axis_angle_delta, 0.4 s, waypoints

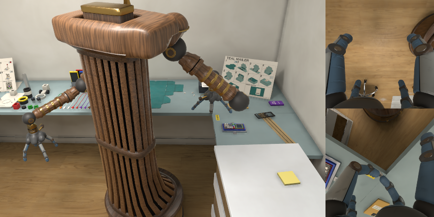R 511 -290 818, 1 0 -100, 94 34 1, 8, tips 0 -14 162, 137 0 165, 0 14 163, -136 0 165. L -334 622 662, 0 0 -100, 96 -27 0, 195, tips 0 110 179, 110 0 179, 0 -110 179, -110 0 179. Base. Camera -1053 -930 1866, 70 48 -52, 54 -84 -4

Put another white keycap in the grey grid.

right position: -8.5 -11.7 -0.1; rotation: -0.04 0.12 0.99 7.7; gripper: 0.5; thumb: 0.0 0.1 -0.1; index: 0.0 0.0 0.0; middle: 0.0 -0.2 -0.1; ring: 0.0 0.0 0.0
left position: 0.0 0.0 0.0; rotation: 0.04 1.00 -0.08 0.1
base: 0.0 0.0 0.0
